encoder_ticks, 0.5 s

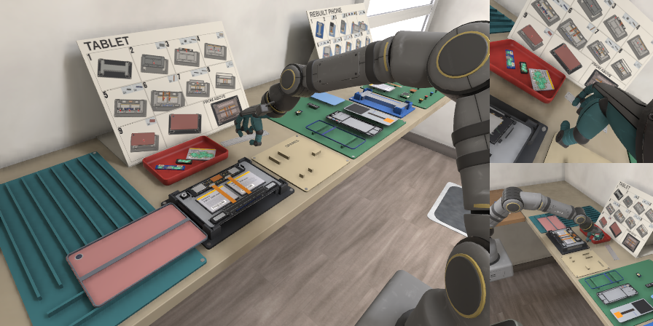R joints 49 42 39 85 -12 27 -5, 604 -137 897, 3 20 -98, 99 -13 0, 21, tips 13 16 91, 14 62 91, 5 36 62. Torso joints 492. Base. Camera 123 352 1303, 58 -59 -57, -69 -72 4
2609,2526,2496,3010,1910,2352,1990,21,13,16,91,14,62,91,5,36,62,492,0,0,2048

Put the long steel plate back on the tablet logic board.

2531,2801,2485,2590,1919,2500,1924,21,13,16,91,13,62,91,5,36,62,492,0,0,2048
